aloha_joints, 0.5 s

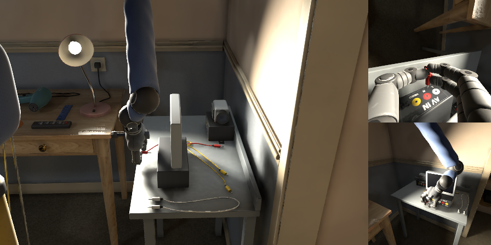R joints 109 98 128 114 71 -36 105, -82 -710 40, 32 -42 -85, 49 -69 53, 0, tips 0 -14 160, 15 3 159, -15 10 161. Torso joints 878. Base. Camera -954 124 787, 55 -70 -46, -79 -62 0
[1.899, 1.713, 2.227, 1.998, 1.243, -0.621, 1.829, 0.00, 0.000, -0.014, 0.160, 0.015, 0.003, 0.159, -0.015, 0.010, 0.161, 0.878, 0.000, 0.000, 0.000]

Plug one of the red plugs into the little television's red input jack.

[1.894, 1.729, 2.215, 1.958, 1.245, -0.610, 1.794, 0.00, 0.000, -0.003, 0.153, 0.015, -0.003, 0.155, -0.015, 0.000, 0.155, 0.878, 0.000, 0.000, 0.000]
